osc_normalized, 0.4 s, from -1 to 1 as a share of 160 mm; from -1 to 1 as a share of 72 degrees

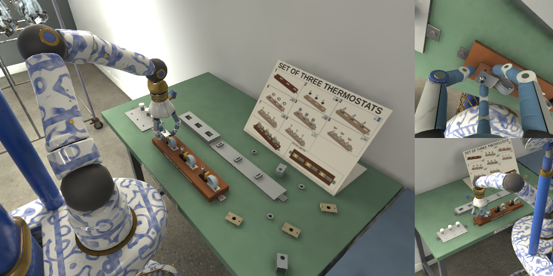R 337 299 908, -1 -3 -100, 18 -98 3, 36, tips 0 -25 146, 22 13 146, -23 13 146. Base. Camera 124 -490 1559, 34 68 -65, 89 -46 -2

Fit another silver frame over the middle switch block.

[0.000, 0.001, 0.067, 0.000, 0.000, 0.000, 0.40, 0.000, -0.019, 0.005, 0.017, 0.001, 0.001, -0.012, 0.005, 0.000, 0.000, 0.000, 0.000]
